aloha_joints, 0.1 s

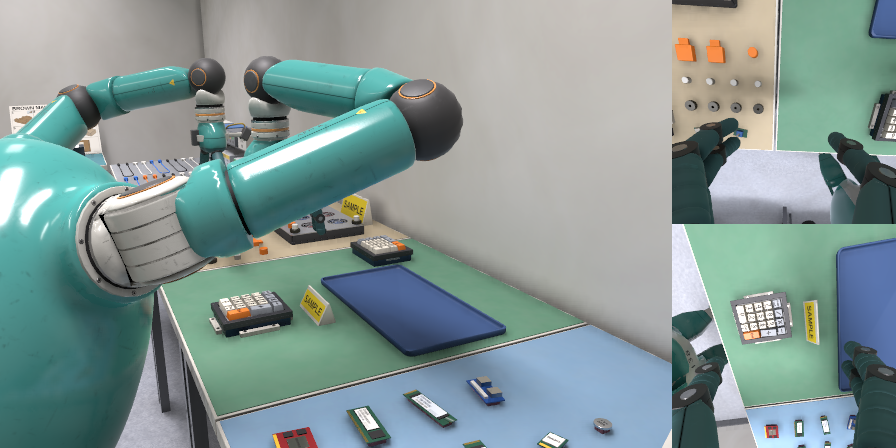R joints 130 67 -65 126 117 -97 122, 368 -112 166, 0 0 -100, 86 -50 0, 126, tips 0 -75 145, 12 73 146, -12 73 147. L joints 130 75 -73 108 -69 99 -49, 473 185 172, 1 0 -100, -41 -91 0, 97, tips 0 58 145, 12 -57 146, -12 -57 147. Torso joints 343. Base. Camera -238 -799 417, 71 65 -26, 67 -74 -3
[2.262, 1.306, -1.275, 1.893, -1.201, 1.722, -0.860, 0.77, 0.000, 0.058, 0.145, 0.012, -0.057, 0.146, -0.012, -0.057, 0.147, 2.277, 1.172, -1.142, 2.198, 2.039, -1.686, 2.121, 1.00, 0.000, -0.075, 0.145, 0.012, 0.073, 0.146, -0.012, 0.073, 0.147, 0.343, 0.000, 0.000, 0.000]

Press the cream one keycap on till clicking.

[2.262, 1.305, -1.275, 1.893, -1.202, 1.722, -0.860, 0.78, 0.000, 0.058, 0.146, 0.012, -0.057, 0.146, -0.012, -0.057, 0.147, 2.277, 1.175, -1.140, 2.196, 2.046, -1.692, 2.117, 1.00, 0.000, -0.075, 0.145, 0.012, 0.074, 0.146, -0.012, 0.074, 0.146, 0.343, 0.000, 0.000, 0.000]
